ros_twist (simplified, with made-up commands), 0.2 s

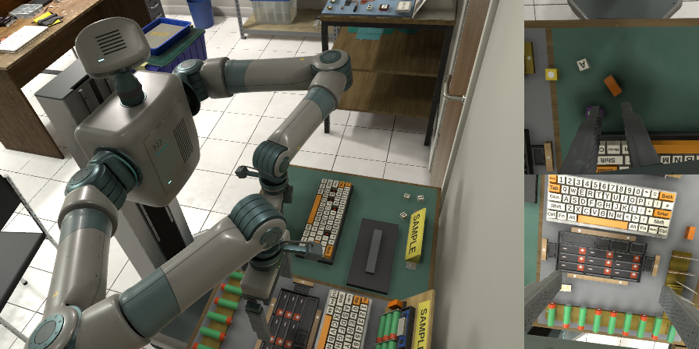R 551 -325 216, 0 0 -100, 4 -100 0, 128. L 437 -47 70, -3 -1 -100, -17 98 0, 26. Base. Camera 768 -665 972, -35 62 -70, 92 38 -13

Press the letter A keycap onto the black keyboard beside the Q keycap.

right_twist: {linear: {x: 0.000, y: 0.000, z: 0.000}, angular: {x: 0.00, y: 0.00, z: 0.00}}
right_gripper: {position: 0.128}
left_twist: {linear: {x: -0.157, y: -0.116, z: -0.047}, angular: {x: -0.02, y: 0.10, z: 0.34}}
left_gripper: {position: 0.026}
cmd_vel: {linear: {x: 0.000, y: 0.000}, angular: {z: 0.00}}
